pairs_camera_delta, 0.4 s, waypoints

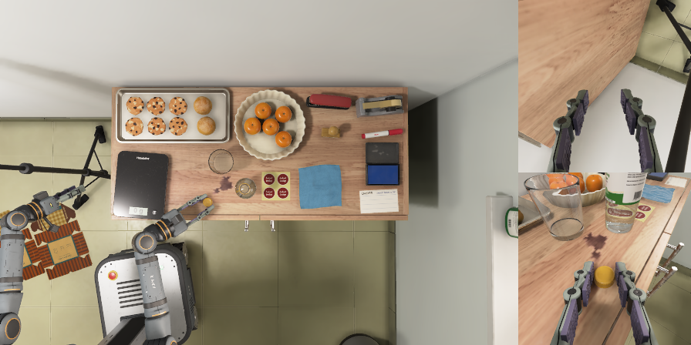R -178 103 1313, 75 -48 46, 55 84 -2, 30. L -665 63 1444, 51 -41 76, -81 6 58, 46. Camera 2117, 0 -3 -100

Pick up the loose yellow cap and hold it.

R: position x=+0 y=-3 z=-105 rotation rx=-0.1 ry=-0.1 rz=+0.0 grip=-8 | L: position x=+0 y=-3 z=-106
